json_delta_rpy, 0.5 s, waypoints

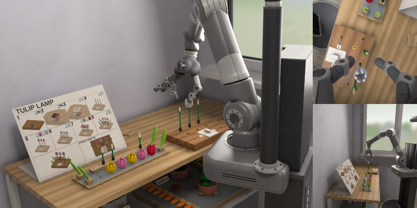R 428 -293 992, 9 30 -95, 99 -8 7, 44, tips 0 -35 176, 30 124 158, 0 33 178, -30 123 158. Base. Camera -342 1381 1608, 45 -83 -33, -89 -46 -6

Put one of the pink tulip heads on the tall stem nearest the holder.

{"arm": {"position": {"x": 38.8, "y": 184.8, "z": -57.3}, "rotation": {"roll": 0.2, "pitch": 0.4, "yaw": 8.7}, "thumb": {"thumb_x": 0.0, "thumb_y": -0.4, "thumb_z": -0.1}, "index": {"index_x": 0.0, "index_y": 2.1, "index_z": -2.2}, "middle": {"middle_x": 0.0, "middle_y": 0.1, "middle_z": -0.1}, "ring": {"ring_x": 0.0, "ring_y": 1.0, "ring_z": -1.1}}, "base": {"forward": -0.1, "left": 0.0, "turn_left": 0.0}}
